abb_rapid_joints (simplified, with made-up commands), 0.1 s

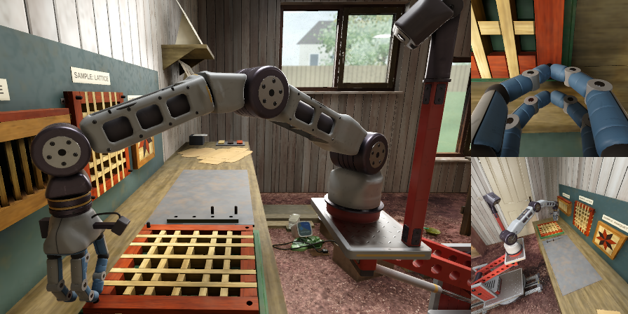R joints -32 61 48 1 71 -58, 924 408 914, -1 1 -100, 0 100 1, 0, tips 19 -5 144, 18 7 147, -18 7 146, -18 -5 146. Torso joints 395. Camera 657 808 1245, 1 -97 -23, -100 -1 0
MoveAbsJ [-32.3,60.6,48.3,1.0,71.3,-58.1], v10, fine, tool0;
g_MoveTo 0.0;
Set_thumb [19.0,-4.8,144.4];
Set_index [18.4,7.2,146.5];
Set_middle [-18.4,7.0,146.0];
Set_ring [-18.4,-4.9,146.2];
Set_torso [395.0];

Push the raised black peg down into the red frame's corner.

MoveAbsJ [-32.4,61.3,49.5,0.5,69.1,-57.8], v80, fine, tool0;
Set_thumb [18.7,-1.2,144.1];
Set_index [18.4,-3.2,142.7];
Set_middle [-18.4,-0.9,142.8];
Set_ring [-18.4,2.9,142.9];
